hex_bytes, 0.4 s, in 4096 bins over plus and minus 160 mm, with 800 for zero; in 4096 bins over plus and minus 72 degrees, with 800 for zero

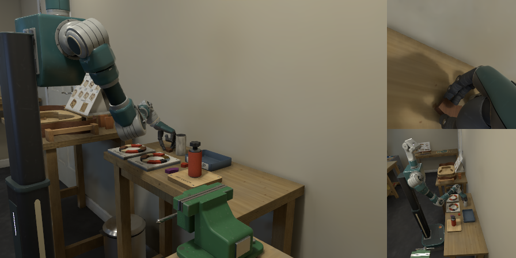R -122 415 1454, 6 99 -9, 96 -3 28, 21, tips 15 30 124, 23 66 126, 6 66 125, -10 40 60, -21 40 54. Camera 432, 0 22 98, 100 -1 0

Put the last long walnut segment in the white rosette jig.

7F97FC7747FD80E7F2F0080080080080080080080080080080180C7EB7F48037EF
